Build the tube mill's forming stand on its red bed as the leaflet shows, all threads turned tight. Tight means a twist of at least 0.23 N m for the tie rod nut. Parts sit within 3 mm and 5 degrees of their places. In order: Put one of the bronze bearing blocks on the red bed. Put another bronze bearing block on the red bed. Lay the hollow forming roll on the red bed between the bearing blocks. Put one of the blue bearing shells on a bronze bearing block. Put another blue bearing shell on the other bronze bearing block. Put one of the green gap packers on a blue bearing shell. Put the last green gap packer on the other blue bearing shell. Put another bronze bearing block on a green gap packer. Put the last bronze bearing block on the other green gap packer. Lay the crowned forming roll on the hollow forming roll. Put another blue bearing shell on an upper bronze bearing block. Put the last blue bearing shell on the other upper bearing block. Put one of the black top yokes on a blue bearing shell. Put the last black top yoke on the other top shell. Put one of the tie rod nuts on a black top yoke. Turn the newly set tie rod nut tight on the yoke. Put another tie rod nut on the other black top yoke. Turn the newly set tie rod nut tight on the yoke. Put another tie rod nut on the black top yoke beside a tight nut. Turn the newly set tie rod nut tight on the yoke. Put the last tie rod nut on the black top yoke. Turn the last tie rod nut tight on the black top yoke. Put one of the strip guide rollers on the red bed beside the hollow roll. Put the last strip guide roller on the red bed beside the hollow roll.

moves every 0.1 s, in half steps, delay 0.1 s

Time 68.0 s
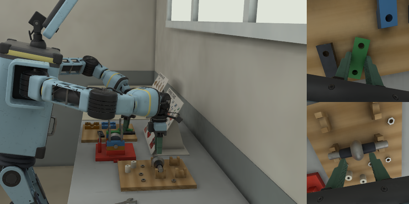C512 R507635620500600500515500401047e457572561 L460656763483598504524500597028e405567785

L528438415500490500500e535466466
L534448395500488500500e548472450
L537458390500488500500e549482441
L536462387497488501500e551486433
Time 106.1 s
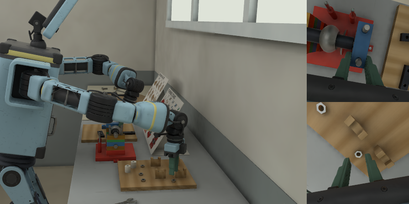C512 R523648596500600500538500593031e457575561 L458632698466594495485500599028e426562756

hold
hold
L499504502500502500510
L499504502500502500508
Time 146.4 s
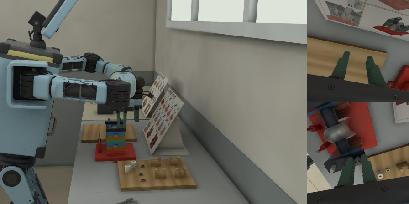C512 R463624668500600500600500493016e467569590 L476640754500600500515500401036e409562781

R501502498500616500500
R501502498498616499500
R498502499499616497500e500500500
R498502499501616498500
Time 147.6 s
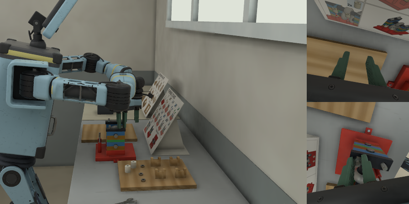C512 R463624668500600500416500445016e467571591 L476641754500600500514500401036e409562781

hold
hold
R500500500500498500512
hold
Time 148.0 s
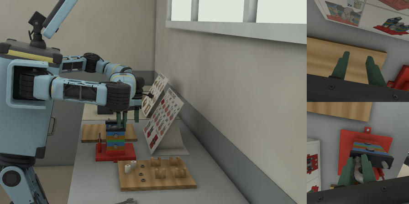C512 R463624668500600500414500448019e467571591 L476640754500600500514500401036e409562781

hold
hold
R500500500500492500500
R500500500500452500500
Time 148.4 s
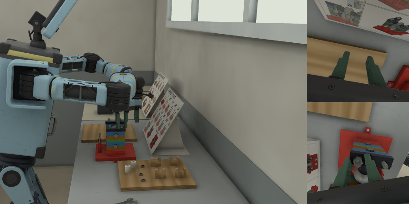C512 R463624668500600500415500447028e467571591 L476640754500600500515500401036e409562781

R500500500500408500500
R500500500499388502500
R500500500499384502500e500490500
R500500500499382502500
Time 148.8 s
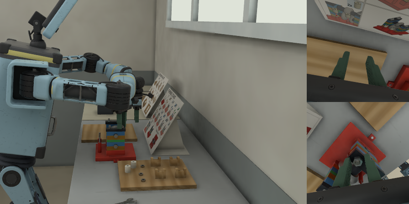C512 R463624668500600500468500405028e467571591 L476640754500600500515500401036e409562781

R500500500499384502500
R500502500499384502500
R500500500499384502500e501492498
R500500500499384502500
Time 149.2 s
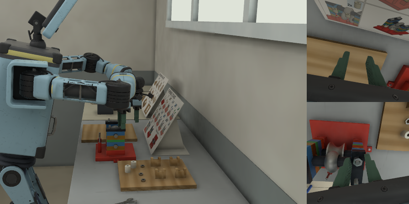C512 R463624668500600500553500415028e467570591 L476641754500600500514500401036e409562781

R500498500499382502500
R500500500499382502500
R500500500499384502500e501492498
R500500500501384503500
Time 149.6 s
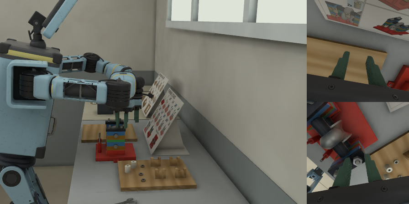C512 R463624668500600500599500488028e467569591 L476640754500600500515500401036e409562781

R500498500499384502500
R500500500500384500500
R500500500500384500500e500494500
R500500500499382502500
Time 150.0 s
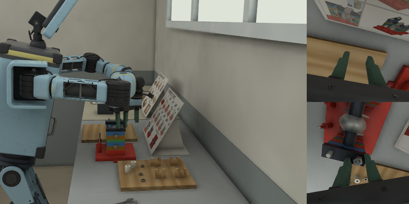C512 R463624668500600500571500570028e467568591 L476640754500600500515500401036e409562781

R500500500499384502500
R500500500499384502500e500496500
R500500500500384500500
R500500500500384500500
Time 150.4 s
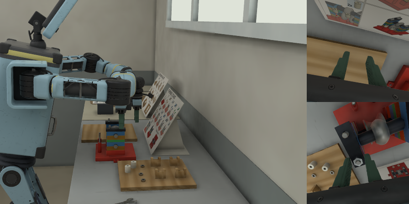C512 R463624668500600500491500600028e467567591 L476640754500600500515500401036e409562781

R500500500499386502500
R500498500499396502500e500492500
R500500500499412502479
R500500500500448500500
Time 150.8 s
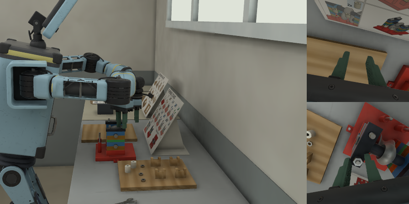C512 R463624668500600500420500561028e467566591 L476640754500600500515500401036e409562781

hold
R500500500500498500500
R500500500500508500500
R500500500500550500500
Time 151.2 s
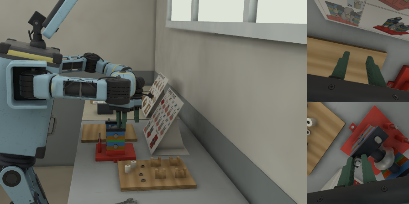C512 R463624668500600500413500548016e467566591 L476641754500600500515500401036e409562781

R500500500500594500500e501500498
R500500500501612498500
R500500500501616498500
R500500500501616498500e498500499
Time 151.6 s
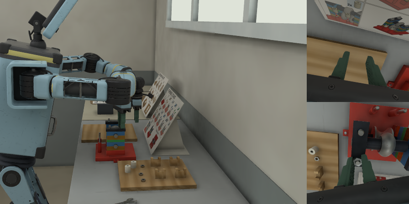C512 R463624668500600500464500593016e468566591 L476641754500600500515500401036e409562781

R500500500501618498500
R501500498501618498500
R501500498501616498500e502502501
R501500498499616497500
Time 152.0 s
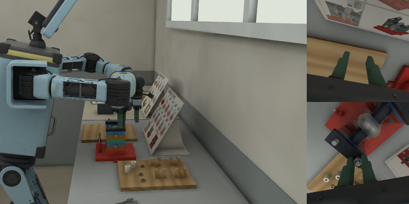C512 R463624668500600500550500587016e467567590 L476641754500600500515500401036e409562781

R501500498499616497500
R501500498501616498500e500502500
R501500498501616498500
R501500498501618498500
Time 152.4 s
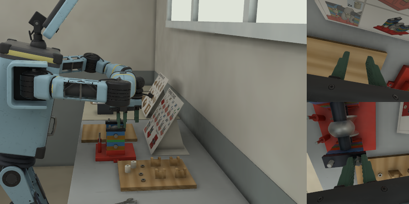C512 R463624668500600500599500516016e468568591 L476641754500600500515500401036e409562781

R501500498501618498500e498500499
R501500498501616498500
R499500497500616500500
R498500499500618500500e500502500
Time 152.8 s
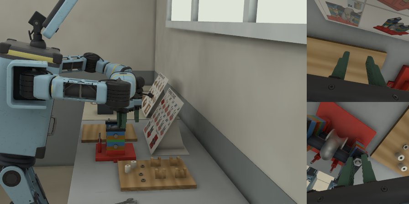C512 R463624668500600500575500433016e467569590 L476640754500600500515500401036e409562781

R498500499501616498500
R498500499499614497500
R498500499500618500500
R498500499500618500500e500502500
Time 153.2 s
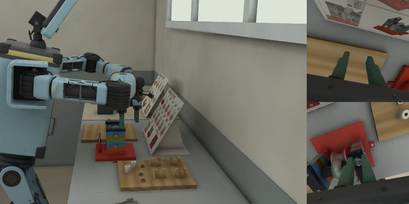C512 R463624668500600500495500400016e467570590 L476641754500600500515500401036e409562781

R498500499501614498500
R500500500501604498500
R500500500500590500512
R500500500500552500500e500498500
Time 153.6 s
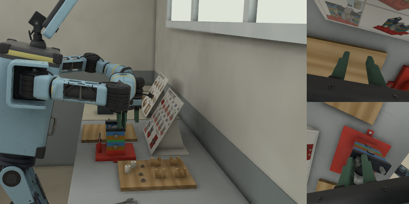C512 R463624668500600500423500436017e467571590 L476641754500600500514500401036e409562781

R500500500500516500500
R500500500
R500500500500492500500
R500500500500450500500
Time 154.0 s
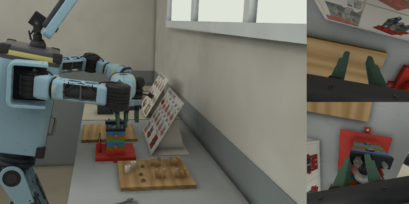C512 R463624668500600500415500448028e467571591 L476641754500600500515500401036e409562781

R500500500500406500500
R500500500500388500500
R500500500499386502500e502490501
R500500500499382502500
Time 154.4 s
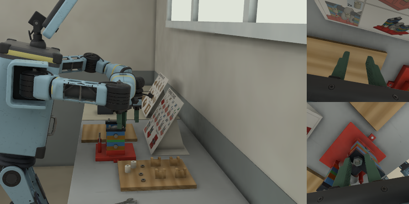C512 R463624668500600500468500405028e467571590 L476641754500600500514500401036e409562781

R500498500499384502500
R500500500499384502500
R500500500500384500500e500492500
R500500500499382502500
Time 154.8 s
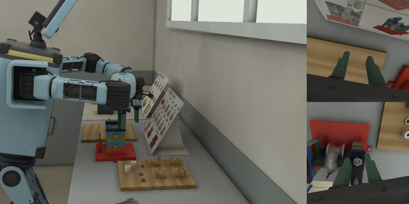C512 R463624668500600500554500416028e467570591 L476640754500600500515500401036e409562781

R500498500499384502500
R500500500499384502500
R500500500499384502500e500492500
R500500500499384502500
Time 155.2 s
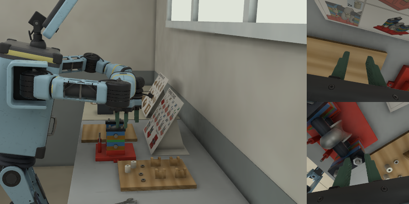C512 R463624668500600500599500488028e467569591 L476641754500600500515500401036e409562781

R500500500499382502500
R500500500499384502500
R500500500502384501500e501494498
R500500500502382501500
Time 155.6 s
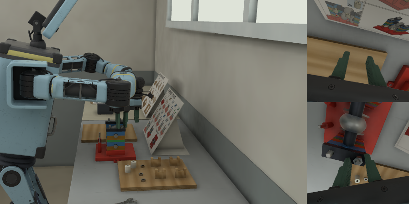C512 R463624668500600500571500570028e467568591 L476641754500600500514500401036e409562781

R500500500499384502500
R500498500499384502500
R500500500500384500500e500492500
R500500500500384500500
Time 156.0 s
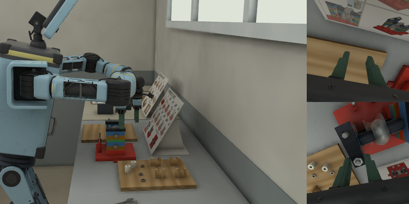C512 R463624668499600500490500600028e468567591 L476640754500600500515500401036e409562781

R500498500499386502500
R500500500499394502500
R500500500500412500479
R500500500500448500500
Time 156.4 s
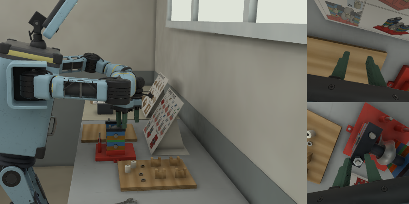C512 R463624668500600500420500561028e468567591 L476641754500600500515500401036e409562781

hold
hold
hold
hold
R500500500500550500500e500494500
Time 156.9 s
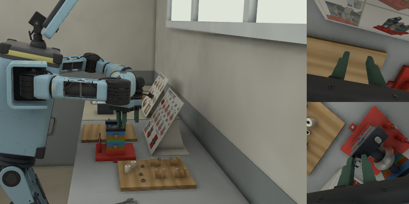C512 R463624668500600500412500548016e468567591 L476640754500600500515500401036e409562781

R500500500501600498500
R500500500501614498500
R500500500501616498500e500502500
R500500500501616498500
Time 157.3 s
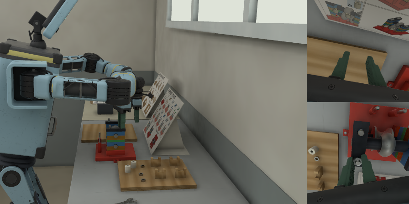C512 R463624668500600500464500593016e468567591 L476641754500600500515500401036e409562781

R501500498501618498500
R501500498501616498500e500500500
R501500498501616498500
R501500498501616498500
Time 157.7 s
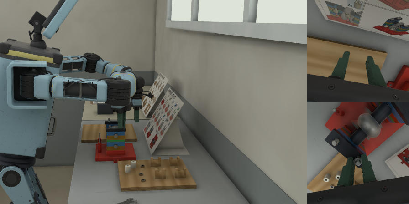C512 R463624668500600500550500587016e468567590 L476641754500600500515500401036e409562781

R501500498500616500500e499500502
R501500498498616499500
R501500498499618497500
R501500498501618498500
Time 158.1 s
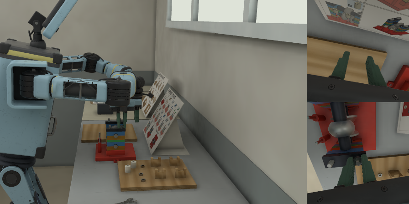C512 R463624668500600500599500516016e467568591 L476640754500600500515500401036e409562781

R501500498501618498500e500500500
R499500497501616498500
R499500497501616498500
R499500497500616500500e499502502
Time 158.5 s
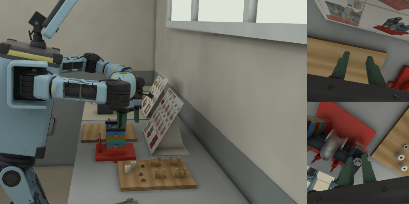C512 R463624668500600501574500433016e467569590 L476641754500600500514500401036e409562781

R498500499500616500500
R498500499500616500500
R498500499499616497500e502502501
R498500499499614497500
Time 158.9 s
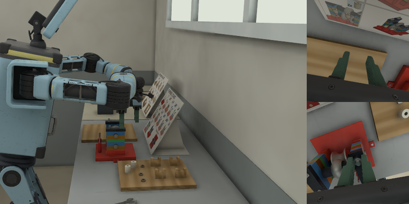C512 R463624668500600500495500400016e467570590 L476641754500600500514500401036e409562781

R498500499501616498500
R498500499501604498500e498502499
R500500500501588498512
R500500500500552500500
